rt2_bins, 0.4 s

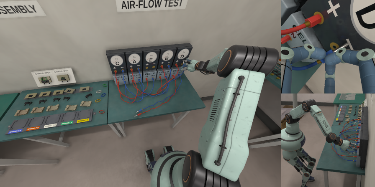R 662 -301 166, 83 14 -54, 38 -85 36, 4, tips 0 -13 133, 2 2 126, -10 10 134. Base. Head -10 54. Camera 45 197 693, 58 -10 -81, -17 -98 0

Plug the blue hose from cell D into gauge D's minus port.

0 131 128 130 137 108 119 255 128 128 127 128 128 128 128 128 128 128 128 128 128 128
